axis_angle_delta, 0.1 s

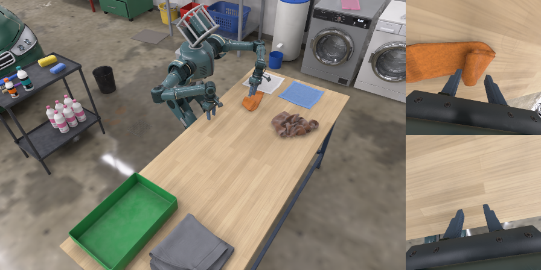R 387 -343 144, 1 0 -100, 0 -100 0, 42. L 450 68 80, -1 -40 -92, -2 -92 40, 49. Base. Camera 1217 -1493 1350, -45 57 -69, 81 58 -4

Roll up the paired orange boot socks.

right position: 0.0 0.0 0.0
left position: 0.0 -0.6 0.3; rotation: 1.00 -0.06 0.00 8.5; gripper: 5.4
base: 0.0 0.0 0.0
